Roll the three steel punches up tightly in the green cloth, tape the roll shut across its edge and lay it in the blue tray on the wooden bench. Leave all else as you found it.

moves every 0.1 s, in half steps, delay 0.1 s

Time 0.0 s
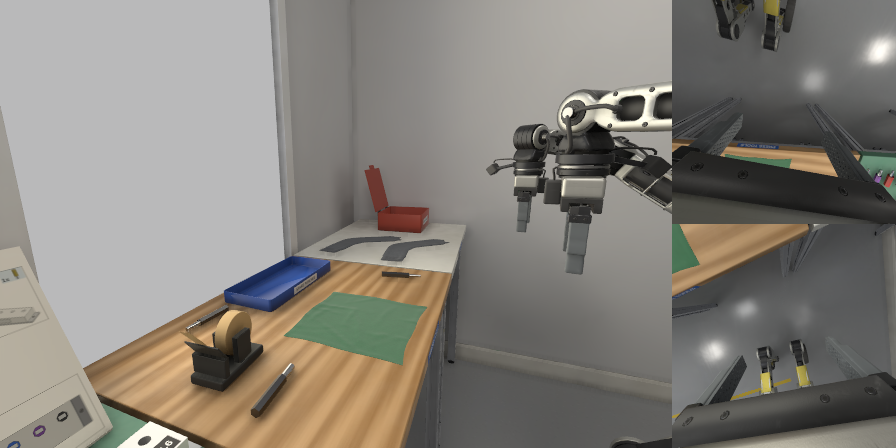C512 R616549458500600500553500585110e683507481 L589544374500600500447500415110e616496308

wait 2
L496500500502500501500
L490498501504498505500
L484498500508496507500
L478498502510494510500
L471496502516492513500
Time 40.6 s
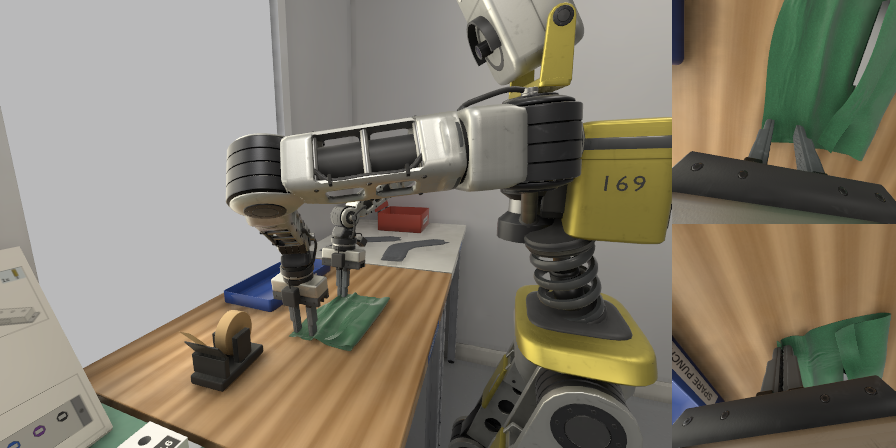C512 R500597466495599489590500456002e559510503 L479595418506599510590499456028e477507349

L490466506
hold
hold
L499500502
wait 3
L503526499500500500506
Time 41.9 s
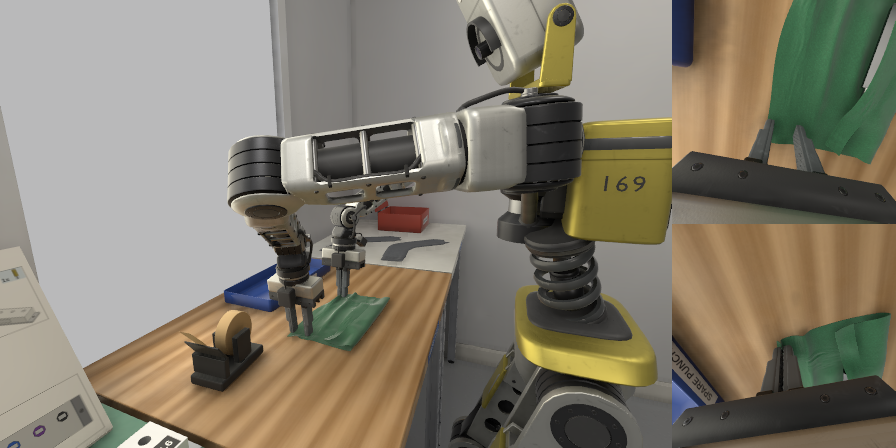C512 R500597466495599489590500456002e559510503 L477597419505599511590500456023e478508350

L514510492498500499490
L515510490498500499491
L514510492498500499493
L514510492
hold
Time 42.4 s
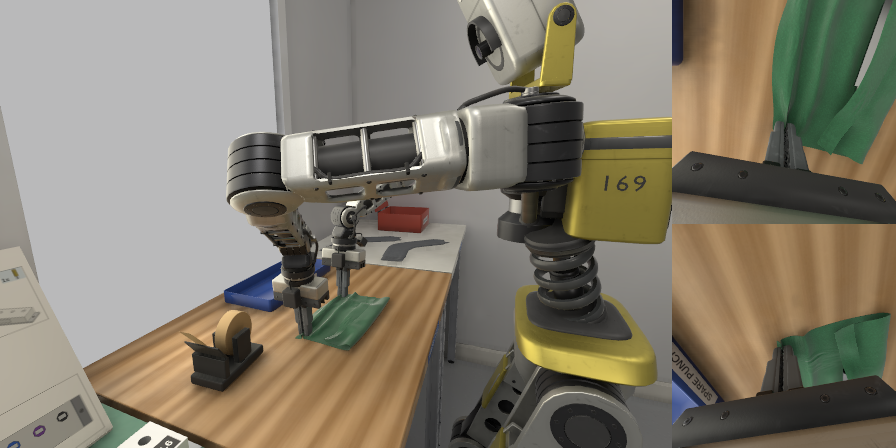C512 R500597466495599489590500456002e559510503 L479597418505599511590501456003e477507349

L507510495499500497495
hold
L502510496
hold
hold
R519480494501500503500 L512484491501498503500
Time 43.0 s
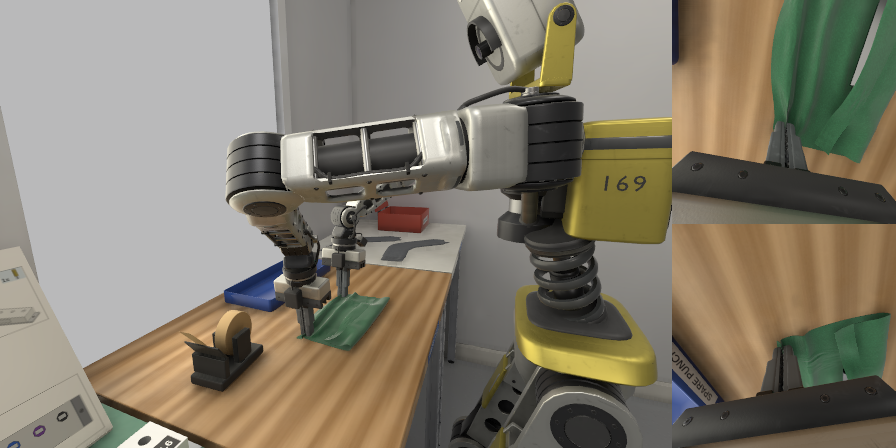C512 R500597466495599489590500456002e559510503 L480597418505599511590500456002e477507349

R535454487503500506500 L524458486503498506500
R540436481504500509500 L528440486506500510500
R544438478504500509500 L535442483504500509500
R547448478504500509500 L541452479504500509500
R553458474506500510500 L548462476504500509500
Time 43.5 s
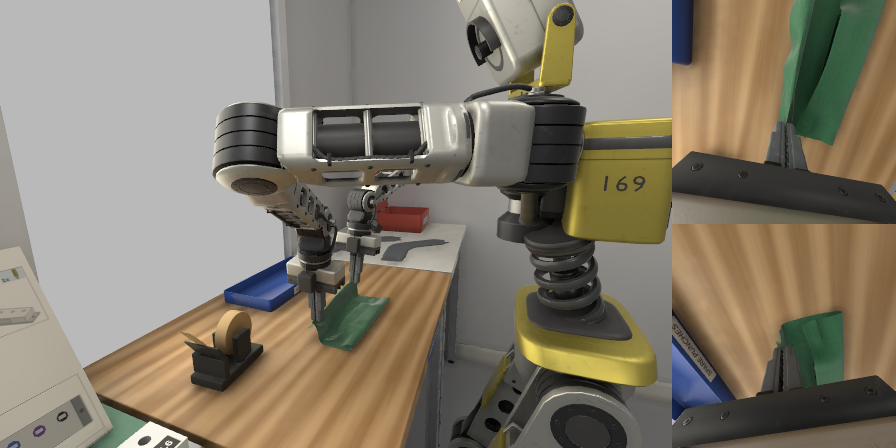C512 R509584462488599492590508457002e567503508 L487585414498599514590508457002e477500343

R562474470506500510500e529482514 L553478474504500509500
R565492469504500509500e524492511 L556494474503500511500
R561516472504500509500 L553514474503500511500
R553532474505500507500 L548528476504500509500
R540542481503500506500 L536538484505500507500
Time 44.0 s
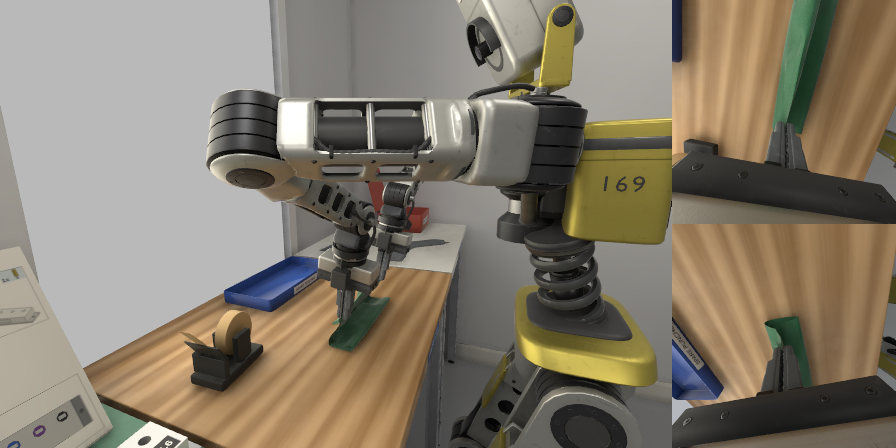C512 R525582454478598497589518457002e574500512 L502583407489598518588518457002e477497339

R528546486503500506500 L525542488503500506500
R522550489503500506500 L519544490502500505500e501534514
R519548490503500504516 L516542491501500503516e502530513
R514530496496500491500 L513526493496500491500e502512508
R508512498490500476518 L507510495489500478523e499488502
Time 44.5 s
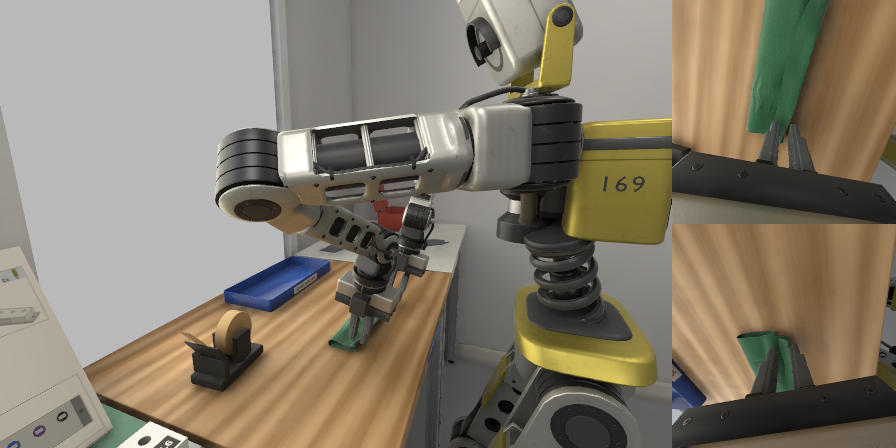C512 R532594450474597499588523458018e574510511 L508594404485597520588522458018e477507342

R504500497486500472500 L504500497486500472500
R505498496486500472500 L505500498486500472500
R516502491490500481500e492490498 L517502494492500482500
R528508486e498500499 L527506488
R536504481 L537504482
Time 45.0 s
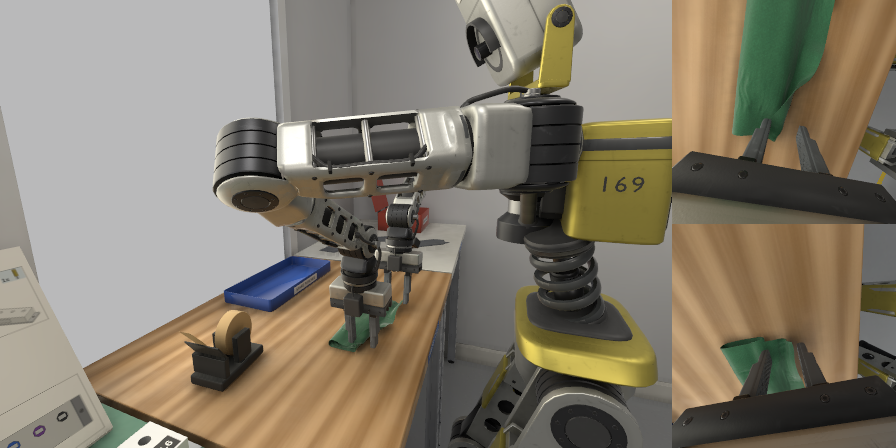C512 R535595449495599489590500456036e571508510 L511595402505599511590500456036e477504342

R537494482499500502494 L537494482500500500494
R530474487 L528474486
R517458494 L512458491500504500500
R506468497 L483460486499526502500
R503490499501500498500 L454470479496548503500e501444473
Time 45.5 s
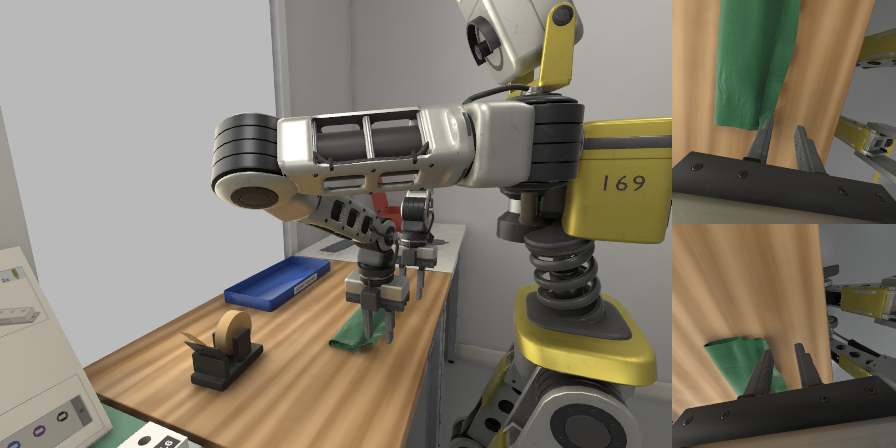C512 R542589446494599489590500456030e574507511 L517589398505599510588500453030e477503341

L437474474496556503500e505446462
R496500495 L427472471496554503500e508462448
R470494476505500498500 L416468465496548503500e513474439
R442490456509500496500 L407464465498542504500e516478434
R430494445509500496500 L404464463499538502500e519496433
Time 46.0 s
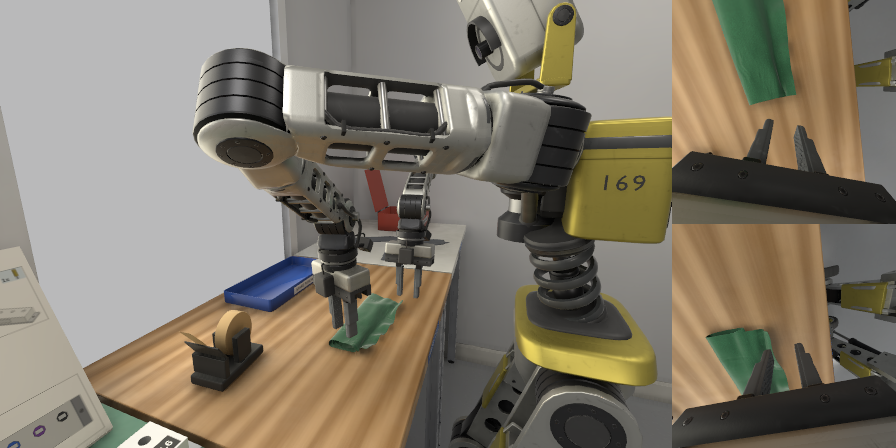C512 R540588444495599490590500456030e570506510 L501582392506600505561500421030e479492329

R429498443508500498500 L404464463499536502503e518502442
R429500443509500496500 L404464463498536504500
R433500447509500496500 L404464463498536504500
R458500468 L404464463498534504500
R485500490 L406464464498534504500
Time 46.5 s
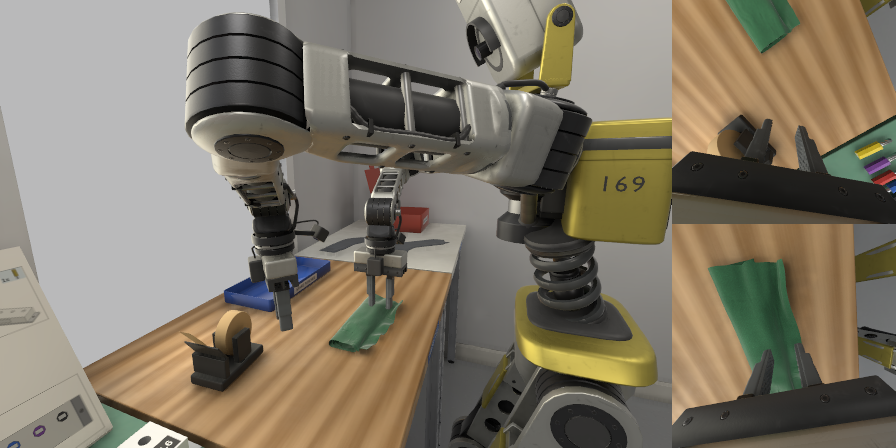C512 R520587428500600499590500456030e547507492 L472571381505600502529500404033e483490315

R499500502500500500500 L405462466498536504500
L406464467498538504500
R500500500 L413468468500544504500
L421470470500552504500
L430474473500558504500e497492510
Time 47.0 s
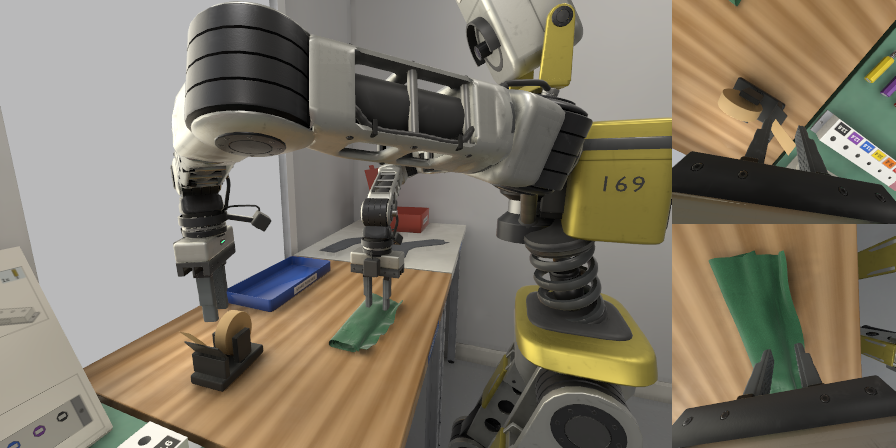C512 R520587427500600500590500456030e545508490 L450562373503600500498500400033e484489313

L441478479500558504500
L464486487500538504500
hold
hold
hold
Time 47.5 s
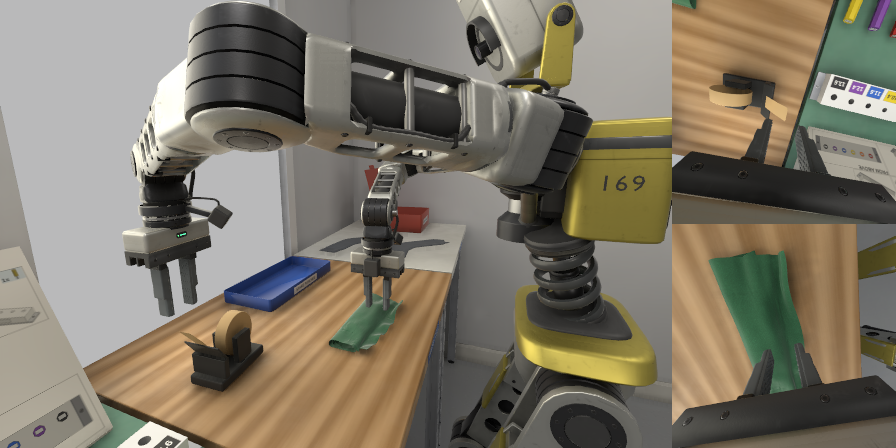C512 R520587427500600500590500456030e545507490 L437557368500600500461500408033e484488315

hold
R500512500 L500516500
R500522500 L503530499
R500528500 L505538498
R497524501 L506536501
R479516509e496500495 L506536501
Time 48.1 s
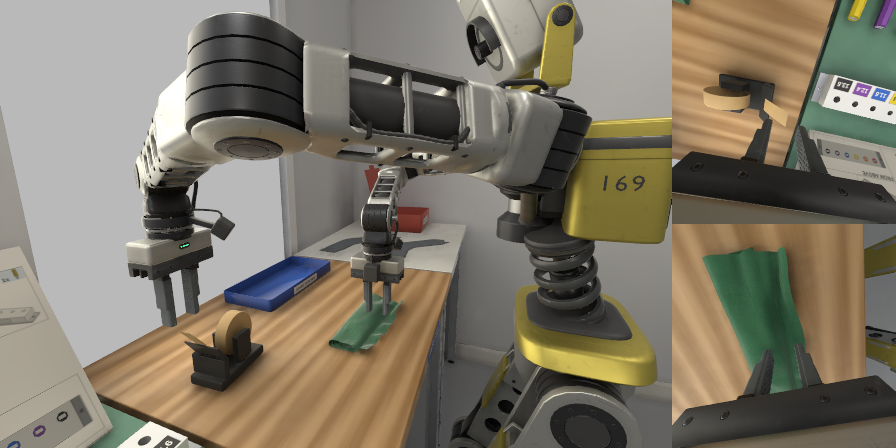C512 R520591428500600500590500456030e545510490 L438563368500600500461500408033e483490315

R460506519 L506532501500500500467
R450502525 L504522500
R447504526 L501506503
R449502527 L505490512
R450502525 L508480523
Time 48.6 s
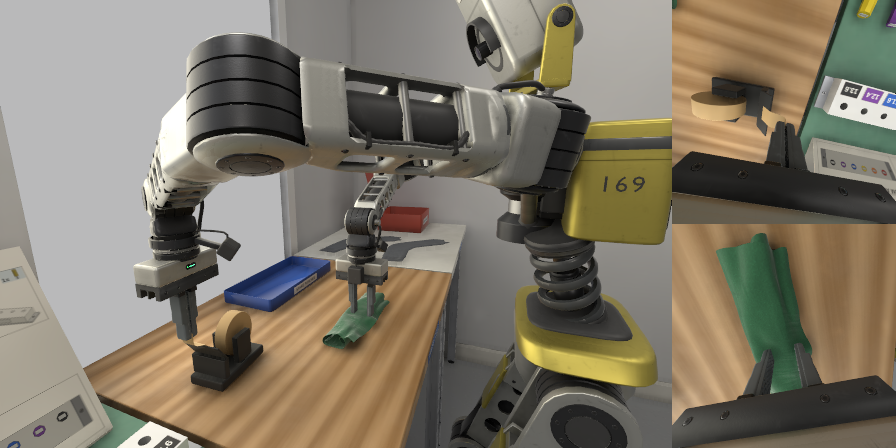C512 R511593431500600500590500456030e544509489 L439569368500600500461500408001e483493315

R451502523504500509500 L510474528
R455500523507500516500 L511472526
R458500522 L509464521
R456502522 L506452517e502474505
R456502522 L505440512
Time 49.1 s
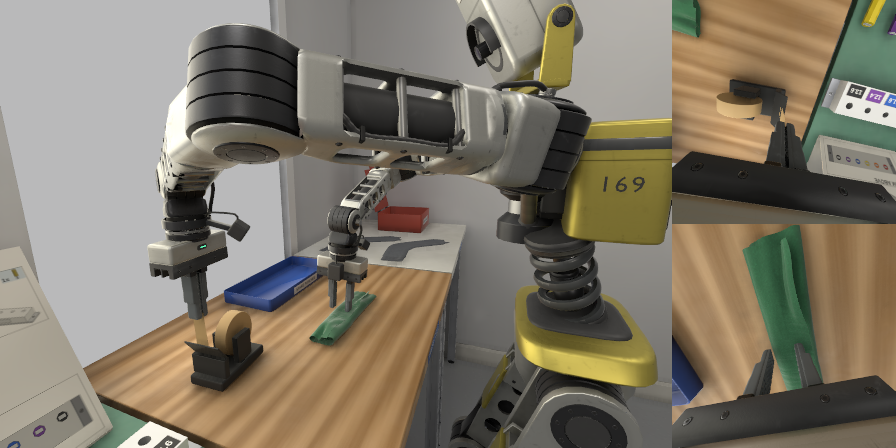C512 R497592438493600503590507457030e543509488 L442562374500600500462500408001e482490317

R459504521 L503440506
R474502513 L501464503
R491504504 L499488502
hold
hold
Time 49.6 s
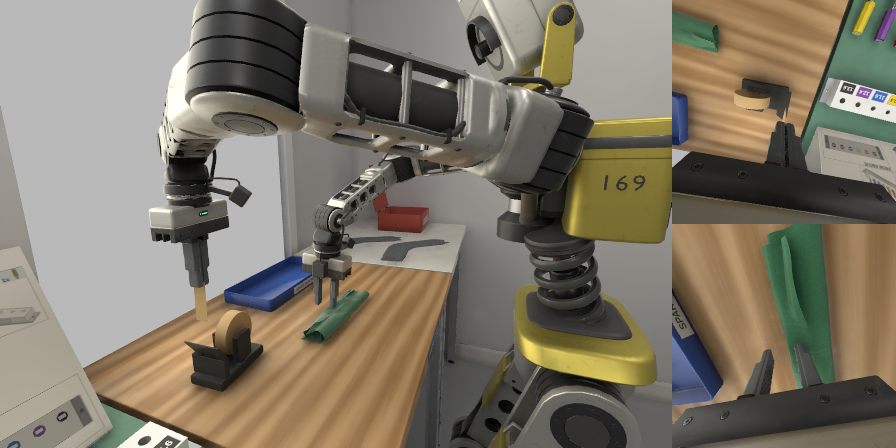C512 R489592442493600503590507457030e542510486 L442551376500600500461500408001e483485318

hold
hold
R500480500 L528508511500476500500
R504460505500500500531 L556516522500452500500
R525462530497500501500 L569518531500444500500
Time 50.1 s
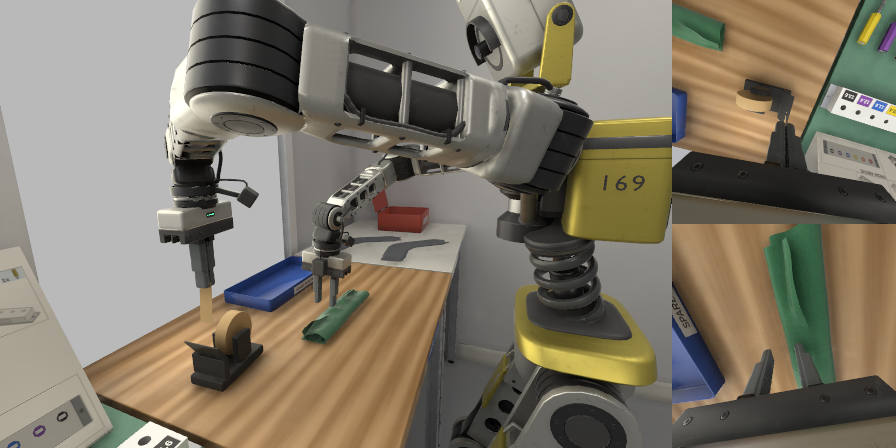C512 R489590442493600503590507457030e542509486 L446552378500600500473500404001e483485317

R548480558493500501540 L569520540500446500500e498492512
R558488573491500500514 L569526556500452500500e492488532
R558490573494500499516 L568528567500458500500
R558490573496500498500 L564530574500462500500
R558490573496500498500 L560532577501464498500
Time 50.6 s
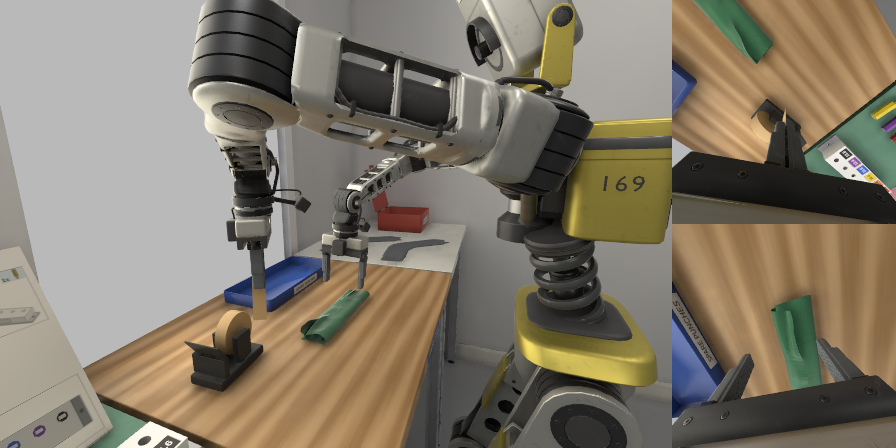C512 R502584458493600498590505456088e556504501 L465559391500600500516500401001e482483323

R558490573494500499500e578486545 L556530581503464499500
R558490573e581484540 L552528584502464501500
R558490573496500498500 L548528586500464500500
R558492573495500497500 L546530587500464500500
R558490573492500498500 L540528588500462500500
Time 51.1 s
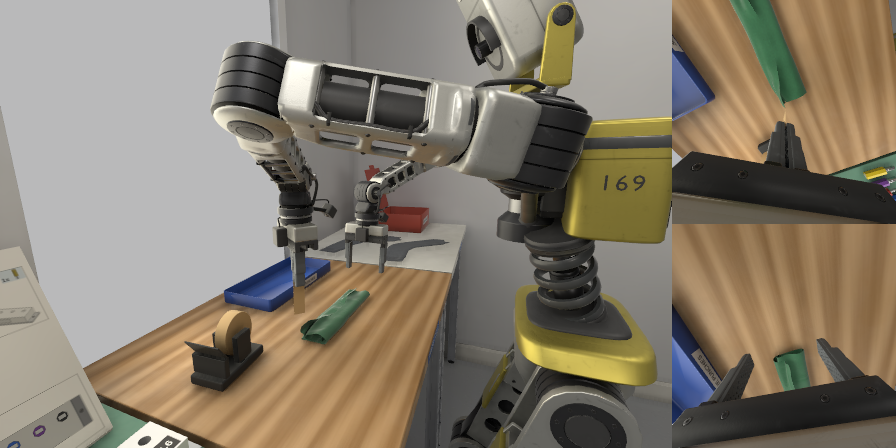C512 R518582478494600494590502456088e578501513 L479567414500600500547500412001e478485344

R555490567492500498500 L533528589502460501500
R534494542 L522526588502456501500e518516588
R510498515498500499500 L512524582502450501500
L501522576500444500500
L495520568501446498500
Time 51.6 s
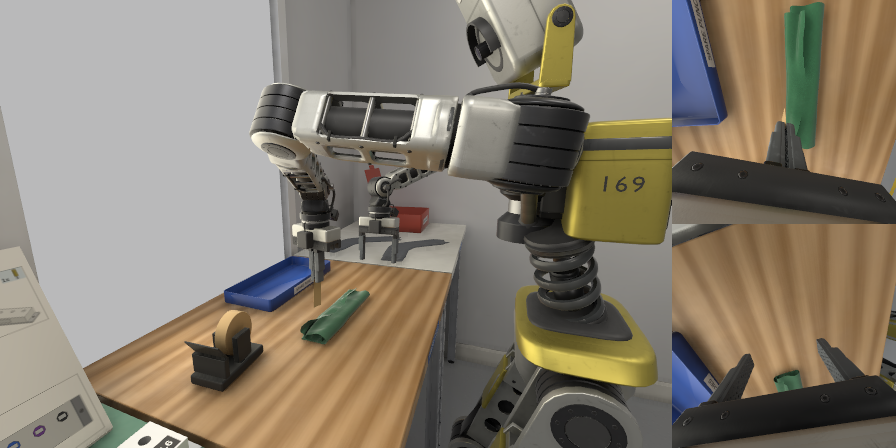C512 R527580489495599489590500456088e594501517 L486574437500600500579500439001e482490369

L495512543502466501500
L498504515502488501500
hold
hold
hold
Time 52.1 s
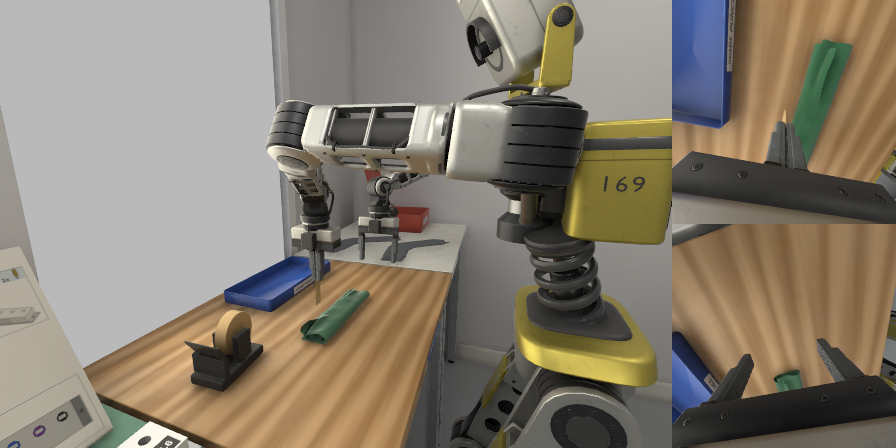C512 R527580489495599489590500456088e594501517 L485576444500600500590500456001e485494377

L514512492
L529524484
L532520483
L531508485
L535508483
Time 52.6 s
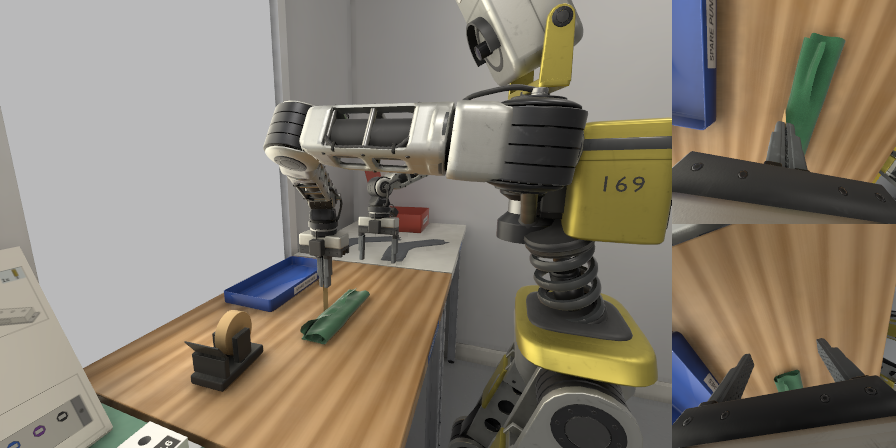C512 R527580489495599489590500456088e594501517 L490580442500600500590500456001e485495376

L541516479
L541524479
L538528480
L534534484
L527538488
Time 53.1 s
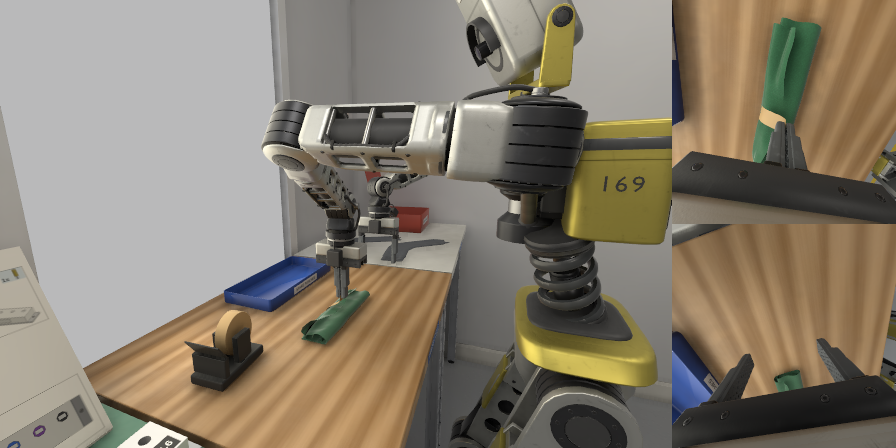C512 R527580489495599489590500456088e594501517 L501585436500600500590500456001e484495375

L516538493
L506532497500500500510
L508520498
L509506496500500500511
L510502494
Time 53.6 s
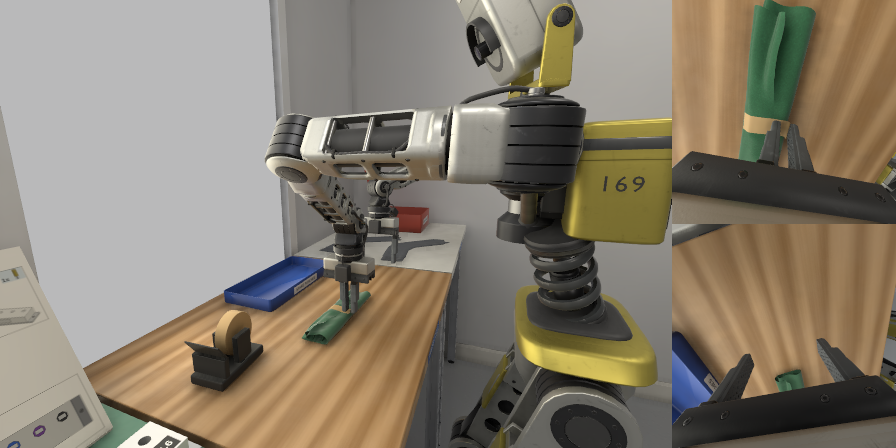C512 R527580489495599489590500456088e594501517 L505593435500600500590500456022e485499377

L510500494e503492506
L513500493
L512498495500500500504
L497486501
L479472509500500500503
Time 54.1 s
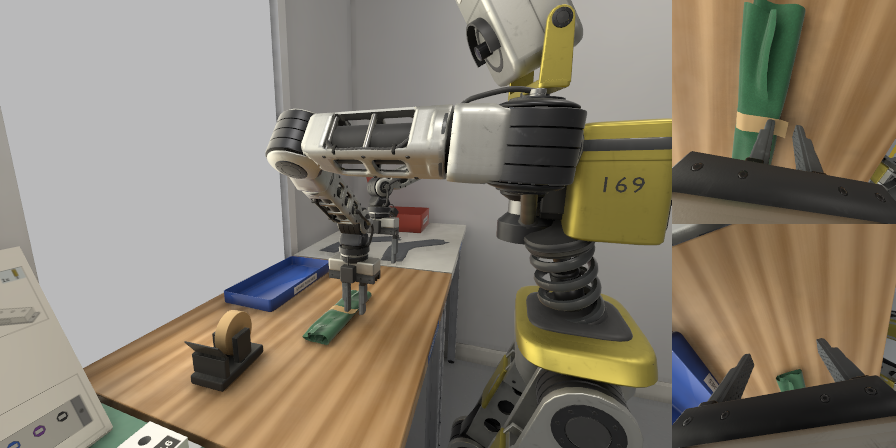C512 R527580489495599489590500456088e594501517 L507592433500600500590500456026e485498378

L460476519
L450488525
L465498517
hold
L500500500
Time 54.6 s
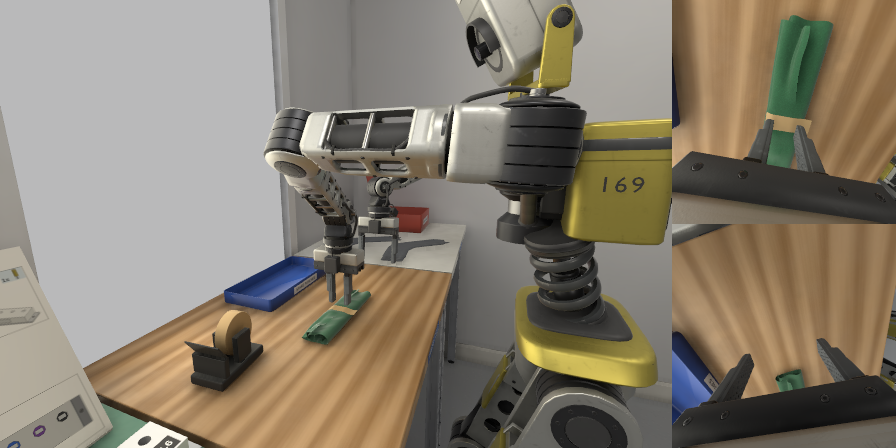C512 R527580489495599489590500456088e594501517 L498588438500600500590500456029e485497377

hold
hold
hold
L500518500
L502534501
L503528499
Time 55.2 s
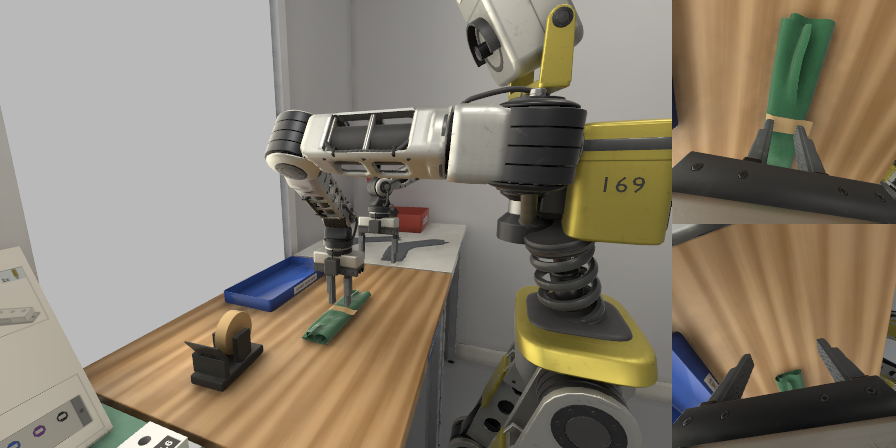C512 R527580489495599489590500456088e594501517 L498591437500600500590500456029e485498377

L500506500
L498492499
L497480501500500500536
L497482501
hold
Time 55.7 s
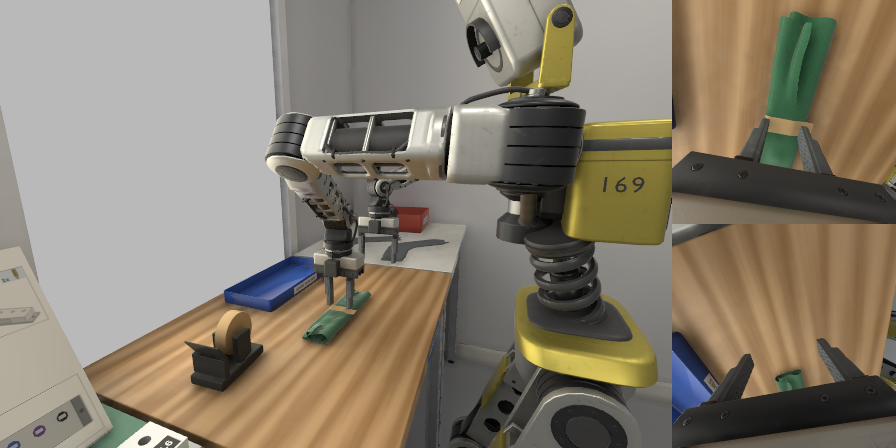C512 R527580489495599489590500456088e594501517 L498590438500600500590501456056e485499377

L500498500
L500502500
L500512500
L500522500
L500526500
L500526500
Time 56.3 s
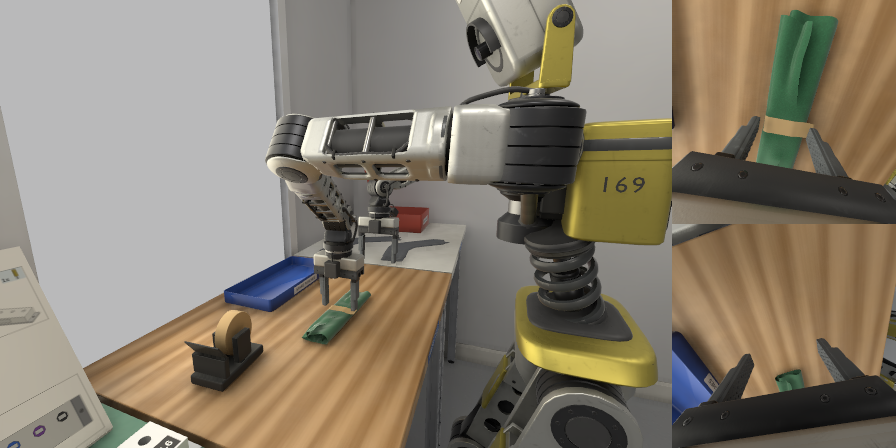C512 R527580489495599489590500456088e594501517 L498592438500600500590500456065e485500377

L500518500
hold
hold
L500500500500500500486
hold
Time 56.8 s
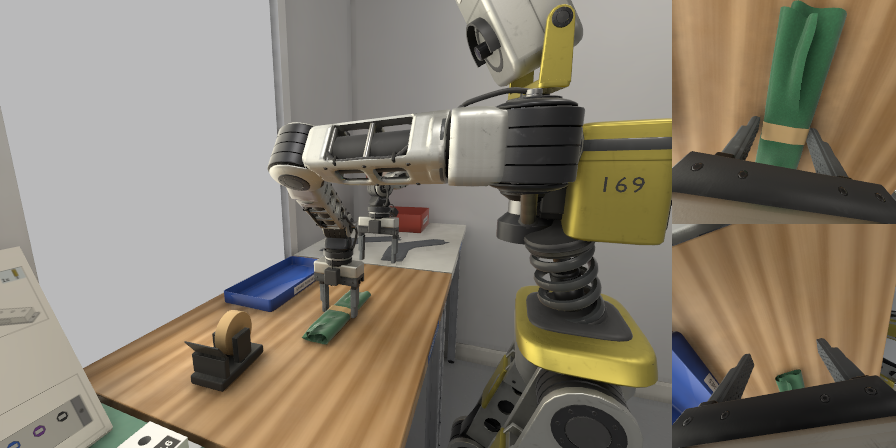C512 R527580489495599489590500456088e594501517 L498596438500600500590500456065e485502378

hold
hold
L500500500500500500519
L500498500
L500492500500500500520
